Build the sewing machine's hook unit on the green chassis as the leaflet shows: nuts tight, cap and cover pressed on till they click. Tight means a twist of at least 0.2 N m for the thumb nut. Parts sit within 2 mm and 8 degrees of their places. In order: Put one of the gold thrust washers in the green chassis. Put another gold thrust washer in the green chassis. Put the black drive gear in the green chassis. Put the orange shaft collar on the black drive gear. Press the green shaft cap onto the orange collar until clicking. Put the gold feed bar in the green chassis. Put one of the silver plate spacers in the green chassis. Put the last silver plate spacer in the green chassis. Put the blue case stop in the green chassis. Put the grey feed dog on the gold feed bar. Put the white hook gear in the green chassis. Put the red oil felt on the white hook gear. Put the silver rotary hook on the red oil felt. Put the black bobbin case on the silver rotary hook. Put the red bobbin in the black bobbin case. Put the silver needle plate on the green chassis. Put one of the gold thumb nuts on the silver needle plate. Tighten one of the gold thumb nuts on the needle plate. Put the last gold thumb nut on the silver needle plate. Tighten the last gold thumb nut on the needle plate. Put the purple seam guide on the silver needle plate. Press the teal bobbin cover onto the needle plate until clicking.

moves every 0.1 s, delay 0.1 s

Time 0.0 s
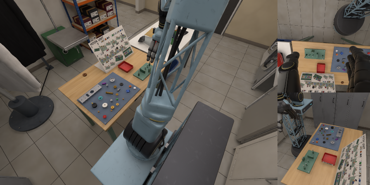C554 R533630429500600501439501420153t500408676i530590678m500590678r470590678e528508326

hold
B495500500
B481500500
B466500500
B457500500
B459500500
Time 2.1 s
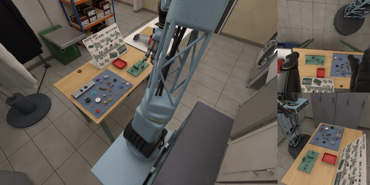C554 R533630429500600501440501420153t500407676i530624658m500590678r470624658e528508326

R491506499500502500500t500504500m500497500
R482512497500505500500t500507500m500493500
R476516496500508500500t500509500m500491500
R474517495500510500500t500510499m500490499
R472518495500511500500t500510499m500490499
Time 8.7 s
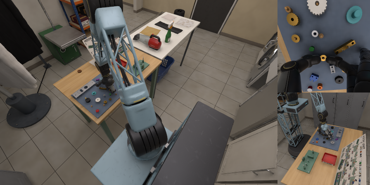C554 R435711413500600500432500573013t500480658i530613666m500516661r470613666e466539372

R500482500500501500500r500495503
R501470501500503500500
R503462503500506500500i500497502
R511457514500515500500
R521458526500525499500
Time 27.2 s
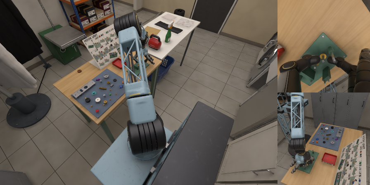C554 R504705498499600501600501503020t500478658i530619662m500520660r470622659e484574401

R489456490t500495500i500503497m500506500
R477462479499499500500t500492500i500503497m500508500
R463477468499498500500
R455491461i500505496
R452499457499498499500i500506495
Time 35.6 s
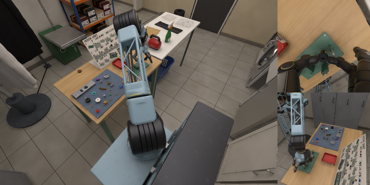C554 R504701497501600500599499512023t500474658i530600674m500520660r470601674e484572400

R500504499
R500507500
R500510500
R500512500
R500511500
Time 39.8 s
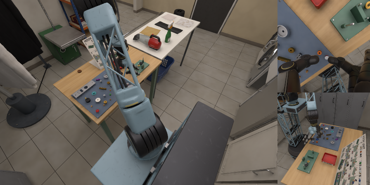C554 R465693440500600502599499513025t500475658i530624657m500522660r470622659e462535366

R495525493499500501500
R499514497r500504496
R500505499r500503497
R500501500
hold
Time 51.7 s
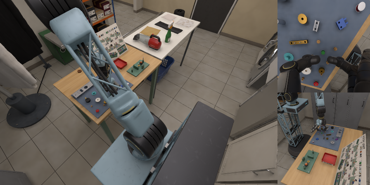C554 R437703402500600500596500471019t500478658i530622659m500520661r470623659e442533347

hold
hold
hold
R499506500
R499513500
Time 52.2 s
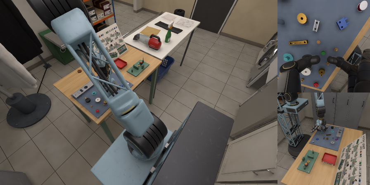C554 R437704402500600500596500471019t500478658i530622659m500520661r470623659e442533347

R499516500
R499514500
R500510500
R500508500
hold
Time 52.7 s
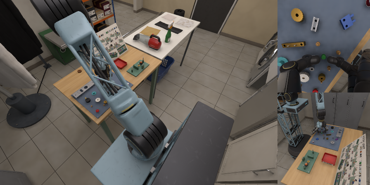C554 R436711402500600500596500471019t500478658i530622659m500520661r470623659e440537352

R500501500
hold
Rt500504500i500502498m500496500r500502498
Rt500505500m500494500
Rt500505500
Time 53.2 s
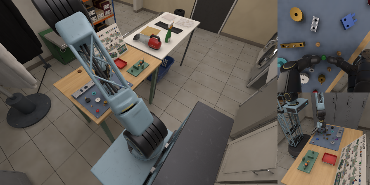C554 R436712402500600500596500471016t500479658i530622660m500518661r470622659e440538353

Rt500504499i500503497m500494499
Rt500504499m500494499
Rt500499499m500499499
Rt500501499i500502498m500497498r500501499
Rt500502498i500498502m500496497r500497503
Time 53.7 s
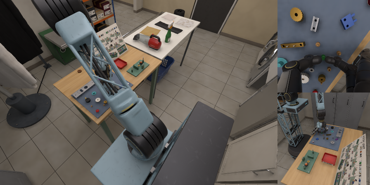C554 R436712402500600500596500471007t500483658i530621661m500513660r470622660e440538353

Ri500495504m500495498r500494505
Ri500494504r500493505
Rt500503499i500495504r500494505
Ri500494504r500494504
Ri500493505r500494504
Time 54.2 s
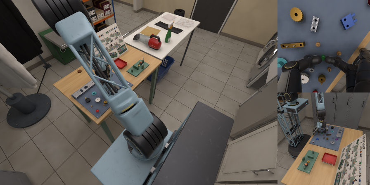C554 R436712402500600500596500471007t500482658i530614666m500512660r470614666e440538353

R500495500i500496502
R500487500i500497502r500495503
R500476500t500504498i500497502
R501465500i500496502r500496502
R506457508500499500500
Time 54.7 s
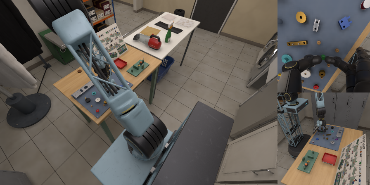C554 R436705402500600501596500471007t500483658i530607671m500513660r470606671e441534349

R514455520500497500500t500503498m500494497r500496502
R523461534500495500500i500497501r500496502
R531473545499493499500i500496502
R535485550499492499500
R536494552500492500500
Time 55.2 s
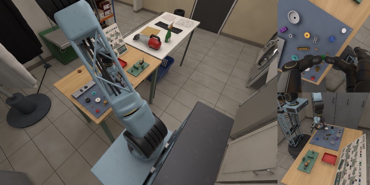C554 R447685417500600500598500479007t500483658i530601673m500512660r470601673e450525344

R537498553500492500500
R537499553500492500500e521515536
R536500553500491500500
R537500552501491500500
R537500552501491500500
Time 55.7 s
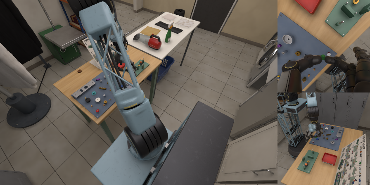C554 R467684445500600500600500495007t500483658i530600674m500512660r470601674e460533362

R537500552500491500500
R537500553500492501500
R536501552501492501500
R536501552501492500500
R536500552501493500500
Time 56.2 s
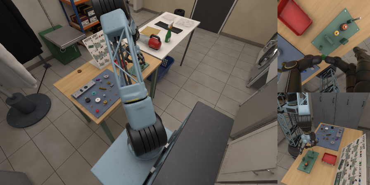C554 R487684474500600499599500511007t500483658i530600674m500512660r470601674e472545380

R536503551501494500500
R535508549501495500500
R526518538501497500500
R513530519
R503532505
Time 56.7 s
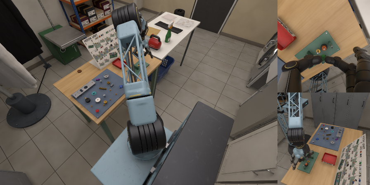C554 R504689497500600499598500521007t500483658i530600674m500512660r470601674e484564396

R499525500502500500500
R498516499
R499507499
hold
hold
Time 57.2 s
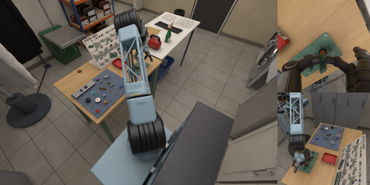C554 R504699498500600500598500521007t500483658i530600674m500512660r470601674e485571400

R499502499t500504498i500502499m500495498r500501499
R499503499500500501500i500506496r500506497
R499504499i500509495r500509495
R500503499i500509495r500509495
R500503499i500507496r500506496
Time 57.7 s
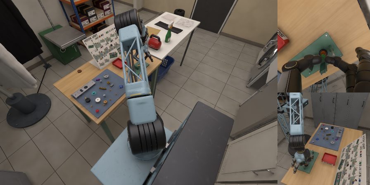C554 R504700498499600500598501521007t500483658i530607670m500512660r470607670e485571400

R500503500
R500503500i500503498r500503498
R500503500
R500503499
R500503500
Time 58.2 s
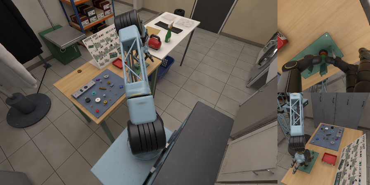C554 R504702498499600500598501521007t500483658i530613666m500512661r470613666e485572401

R500503500
R500504500
R500505500
R500506500
Rt500505498i500499501m500493497r500498501
Ri500497502r500497502
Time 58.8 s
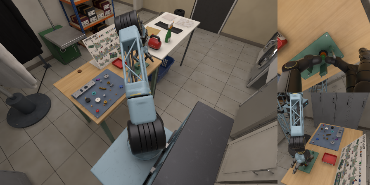C554 R504703498499600500598501521007t500483658i530613666m500513660r470613666e485573401

Ri500496502m500492497r500496502
R500505500t500506497i500497502m500491496r500496503
Ri500496502m500490496r500496503
R500502500t500507497i500495503r500495503
R500499500t500507496i500495503m500489495
R500498500t500508496i500495503m500488494r500497502
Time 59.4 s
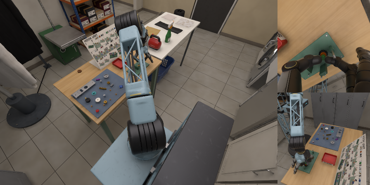C554 R504703498499600500598501521007t500483658i530606671m500513660r470605671e485573401

Ri500495502m500487493r500496502
Rt500509495i500495502r500495502
Ri500496502m500486492r500496502
Rt500507496m500489494r500498501
Rt500502498i500501500m500496498r500501500
Rt500499500i500502499m500501500r500502499
hold
Rt500499500
Rt500498500m500502500
Rt500496500m500503500
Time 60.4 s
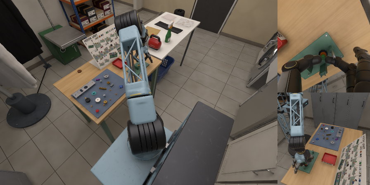C554 R504702497499600500598501521008t500482658i530600673m500513660r470601673e485572401

Rt500497500i500506497m500504500r500506497
Rt500499500i500514491r500514491
Rt500501500i500516490r500516489
Ri500514490r500515489
Ri500510492r500510492
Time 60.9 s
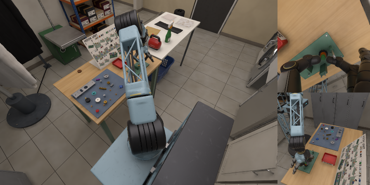C554 R504702498499600500598501521014t500480658i530615665m500517660r470615664e485572401

Ri500507494r500506495
Ri500505496r500503497
Rr500502498
R500498500
R500490500
R499479499t500499500m500501500
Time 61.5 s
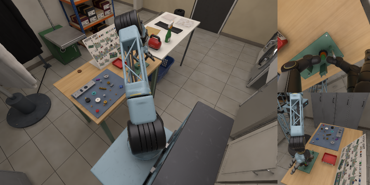C554 R504702497499600500598501521014t500480658i530624657m500517660r470624657e485572401

R497467497500499500500
R491462492500497499500
R476471479500493499500
R461485464500489499500
R454494457500486498500
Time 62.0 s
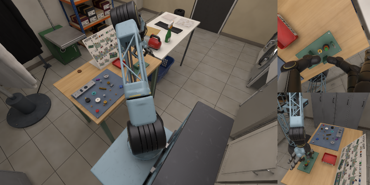C554 R499687493500600501597500525016t500480658i530624657m500518661r470624657e482560394

R453498456500485498500
R453499456500483498500
R453500456500481498500
R452499456500480498500
R453500456501479498500
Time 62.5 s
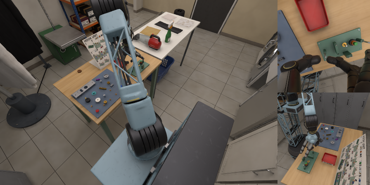C554 R474686470503600503585496553016t500479658i530624657m500518661r470624657e469544378

R454500456501479498500
R453499456501479499500e488481474
R453499456501479499500
R454500456501480499500
R453502456501480499500
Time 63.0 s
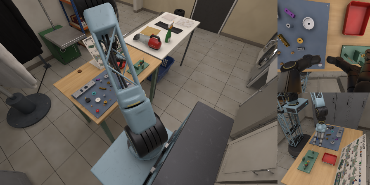C554 R449686447504600507558492581016t500479658i530624657m500518661r470624657e461534363

R453505456501481499500
R456511458501483499500
R459518461501485500500
R467526469501488500500
R477531478501491500500
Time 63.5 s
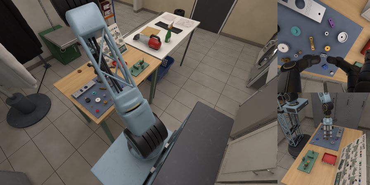C554 R425691424503599511527488595016t500479658i530624657m500518661r470624657e450530352

R487530488500494500500
R495524495500496500500
R499513499
R500505499
R500500500500500501500
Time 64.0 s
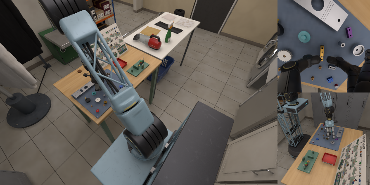C554 R418704418503599513517487598016t500479658i530624657m500518661r470624657e442537354

R501500500
hold
hold
R500505499
R500510498
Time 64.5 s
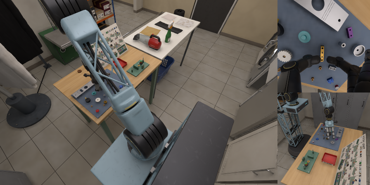C554 R418704418502599513517487598016t500479658i530624657m500518661r470624657e443537355

R500513498
R500512499
R501509500
R500506501
R500503500
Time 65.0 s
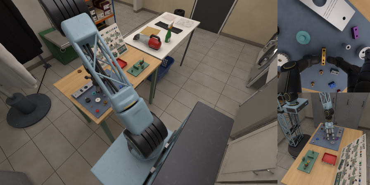C554 R418710417502599512517487598016t500479658i530624657m500518661r470624657e441541357

hold
R500500500
Rt500502499m500498499
Rt500506499m500494499
hold
Rm500495500
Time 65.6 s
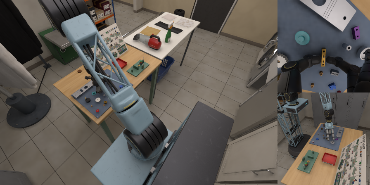C554 R418711418502599513517487598010t500482658i530624657m500515660r470624657e441541358

Rt500503500m500495500
Rt500499500m500499500
Rt500500499i500498502m500497498r500498502
Rt500502498i500493506m500494496r500495505
Rt500503498i500493506r500493506
Rt500504498i500492506m500493497r500492506
